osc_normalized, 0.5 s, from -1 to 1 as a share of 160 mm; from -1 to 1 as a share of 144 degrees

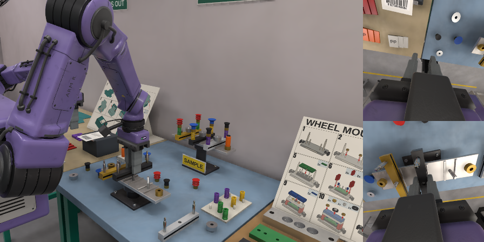R 391 -127 102, 0 0 -100, 3 -100 0, 19. L 351 193 171, 0 0 -100, 3 -100 0, 28. Base. Camera -80 -779 477, 69 67 -27, 70 -71 4

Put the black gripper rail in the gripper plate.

[0.001, 0.000, -0.116, 0.000, 0.000, 0.000, 1.00, 0.000, 0.000, 0.000, 0.000, 0.000, 0.000, 0.40, 0.000, 0.000, 0.000]
